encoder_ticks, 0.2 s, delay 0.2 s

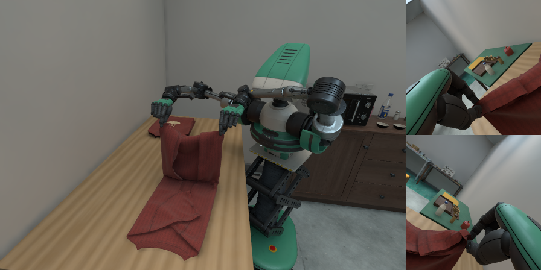R joints 138 75 -111 106 116 -28 -14, 606 -226 1087, 46 36 -81, 65 49 58, 0, tips 15 40 123, 16 55 124, 7 45 62, -10 43 56, -22 42 51. L joints 147 12 -97 117 72 -104 114, 455 -26 1083, 45 14 -88, -84 -27 -47, 0, tips 16 -40 123, 16 -55 124, 7 -45 63, -10 -43 56, -22 -42 51. Torso joints 164. Base. Camera 1050 497 1434, -62 -66 -42, -74 67 4
3618,2906,785,3257,3367,1731,1886,0,15,40,123,16,55,124,7,45,62,-10,43,56,-22,42,51,3722,2187,942,3379,2867,861,3348,0,16,-40,123,16,-55,124,7,-45,63,-10,-43,56,-22,-42,51,164,0,0,2048

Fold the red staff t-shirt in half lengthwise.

3625,2938,789,3275,3365,1713,1880,0,17,48,120,18,46,120,7,45,63,-11,43,56,-21,41,52,3735,2167,947,3373,2885,861,3358,0,16,-50,119,18,-45,120,7,-44,63,-10,-44,56,-21,-41,51,164,8,6,2054
